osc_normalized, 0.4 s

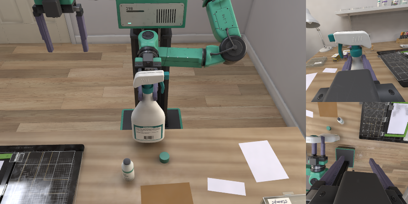R 420 -226 357, 0 0 -100, 0 -100 0, 80. L 462 -20 219, 98 -2 -18, -2 -100 0, 30. Camera 999 -20 703, -73 2 -69, 3 100 0

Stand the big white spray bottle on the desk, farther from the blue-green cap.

[0.000, 0.000, 0.000, 0.000, 0.000, 0.000, -1.00, -0.004, 0.000, 0.005, 0.000, 0.000, 0.000, 0.71]
